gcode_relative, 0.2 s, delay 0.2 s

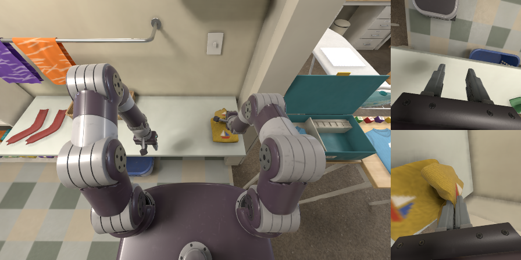R 575 -188 141, 76 1 -65, 65 0 76, 7. L 369 226 154, 1 0 -100, 1 100 0, 43. Base. Head 0 57. Camera 13 0 876, 54 0 -84, 0 -100 0

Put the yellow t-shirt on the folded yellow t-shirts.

T1 G91 G1 X-16.4 Y1.3 Z-10.6 A0.0 B-2.0 C0.0 S4.7
